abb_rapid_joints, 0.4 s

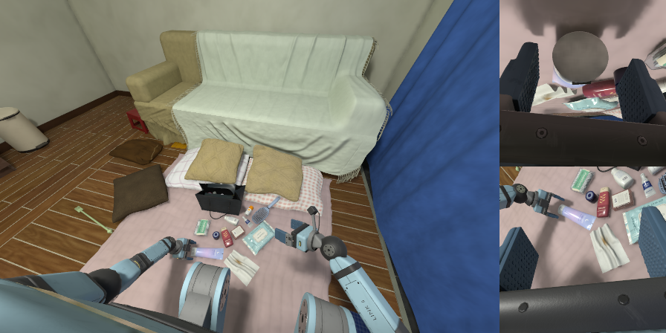R joints 0 20 -34 105 -123 40 -20, 459 -44 456, 38 81 -45, 72 -56 -40, 94. L joints 7 21 -19 32 82 -38 -128, 383 436 61, 24 -38 -90, 96 22 16, 73. Torso joints 13. Head 15 45. Camera 146 21 1086, 68 18 -71, 26 -97 0
T_ROB_R: MoveAbsJ [0.3,20.1,-34.2,104.8,-123.2,40.4,-19.6], vmax, fine, tool0;
T_ROB_R: g_MoveTo 94.0;
T_ROB_L: MoveAbsJ [7.1,21.2,-18.6,31.6,81.5,-37.8,-128.2], vmax, fine, tool0;
T_ROB_L: g_MoveTo 73.0;
Set_torso [13.0];
Set_head [14.9,45.1];

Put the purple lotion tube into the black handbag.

T_ROB_R: MoveAbsJ [0.3,20.1,-34.2,104.8,-123.1,40.4,-19.7], vmax, fine, tool0;
T_ROB_L: MoveAbsJ [13.6,17.3,-14.8,16.8,86.4,-38.3,-141.8], vmax, fine, tool0;
